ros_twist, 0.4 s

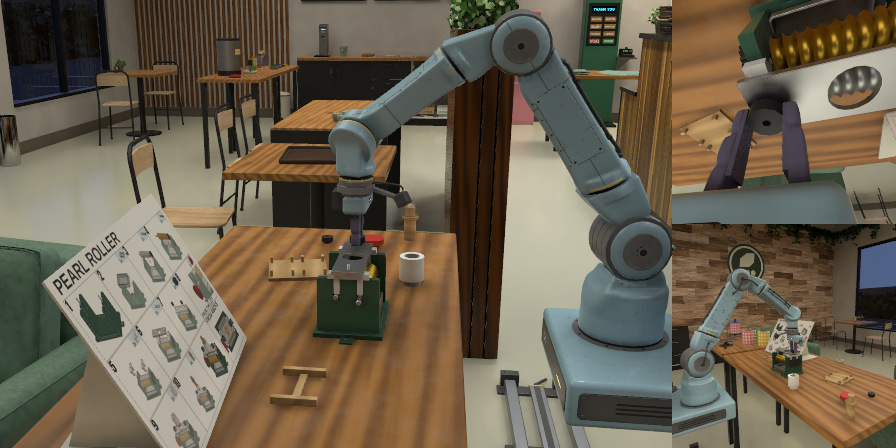R 551 -9 143, 0 0 -100, 3 100 0, 27. Base. Camera 399 1298 547, 14 -95 -27, -99 -14 0

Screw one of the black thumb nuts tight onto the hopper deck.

twist: {linear: {x: 0.024, y: -0.016, z: 0.000}, angular: {x: -0.02, y: 0.00, z: -2.14}}
gripper: {position: 0.000}
cmd_vel: {linear: {x: 0.000, y: 0.000}, angular: {z: 0.000}}
